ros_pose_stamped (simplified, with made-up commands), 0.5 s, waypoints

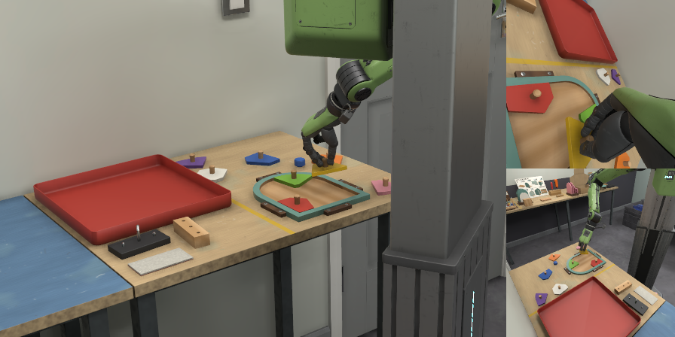R 261 -429 88, -8 -30 -95, 100 1 -8, 7, tips 16 36 125, 24 58 126, 7 59 125, -10 41 61. Base. Camera -421 1236 727, 43 -83 -34, -89 -45 -4
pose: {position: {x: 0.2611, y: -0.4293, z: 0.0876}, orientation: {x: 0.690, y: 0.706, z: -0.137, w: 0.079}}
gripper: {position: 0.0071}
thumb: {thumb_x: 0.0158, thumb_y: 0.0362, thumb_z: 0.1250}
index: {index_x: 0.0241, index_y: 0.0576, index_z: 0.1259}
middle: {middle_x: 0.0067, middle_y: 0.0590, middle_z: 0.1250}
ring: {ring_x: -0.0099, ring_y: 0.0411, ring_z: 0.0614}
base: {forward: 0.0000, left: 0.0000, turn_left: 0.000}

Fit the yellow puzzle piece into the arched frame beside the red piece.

pose: {position: {x: 0.2425, y: -0.3727, z: 0.0634}, orientation: {x: 0.583, y: 0.799, z: -0.102, w: 0.109}}
gripper: {position: 0.0000}
thumb: {thumb_x: 0.0169, thumb_y: 0.0412, thumb_z: 0.1238}
index: {index_x: 0.0237, index_y: 0.0546, index_z: 0.1250}
middle: {middle_x: 0.0066, middle_y: 0.0576, middle_z: 0.1249}
ring: {ring_x: -0.0099, ring_y: 0.0411, ring_z: 0.0613}
base: {forward: -0.0001, left: 0.0000, turn_left: 0.000}
